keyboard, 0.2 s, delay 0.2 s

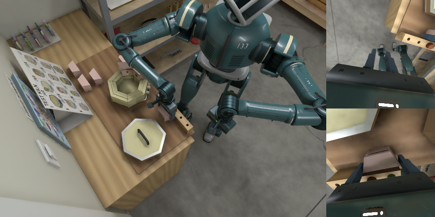R 32 1019 509, 1 100 0, -62 1 79, 95. L 246 880 356, 0 100 -1, -64 0 77, 27. Base. Camera 1872, 1 89 46, 100 -2 0

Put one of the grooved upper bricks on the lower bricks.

R> r36 x11
